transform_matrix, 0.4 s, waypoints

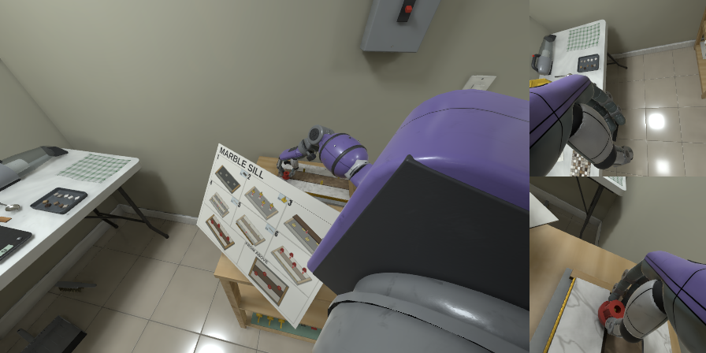R 439 -566 50, -1 0 -100, 98 22 -1, 17, tips 14 32 123, 24 65 125, 6 63 124, -10 40 61. L 558 293 503, -37 21 -91, -79 44 42, 30, tips 15 -24 125, 23 -69 125, 6 -69 125, -10 -40 66. Base. Head -49 41. Camera 121 -63 548, 50 -56 -66, -75 -66 0
right matrix: -0.216 0.976 -0.011 0.439 0.976 0.216 -0.001 -0.566 0.001 -0.011 -1.000 0.050; gripper: 0.017; thumb: 0.014 0.032 0.123; index: 0.024 0.065 0.125; middle: 0.006 0.063 0.124; ring: -0.010 0.040 0.061
left matrix: -0.486 -0.793 -0.368 0.558 -0.874 0.440 0.206 0.293 -0.001 0.421 -0.907 0.503; gripper: 0.030; thumb: 0.015 -0.024 0.125; index: 0.023 -0.069 0.125; middle: 0.006 -0.069 0.125; ring: -0.010 -0.040 0.066
base: 0.000 0.000 0.000
head: -0.847 0.721

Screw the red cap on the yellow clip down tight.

right matrix: 0.528 0.849 -0.005 0.439 0.849 -0.528 -0.004 -0.565 -0.006 -0.002 -1.000 0.048; gripper: 0.002; thumb: 0.017 0.042 0.120; index: 0.023 0.058 0.123; middle: 0.006 0.058 0.122; ring: -0.010 0.041 0.058
left matrix: -0.486 -0.793 -0.367 0.559 -0.874 0.440 0.207 0.292 -0.002 0.422 -0.907 0.503; middle: 0.006 -0.069 0.126
head: -0.845 0.721
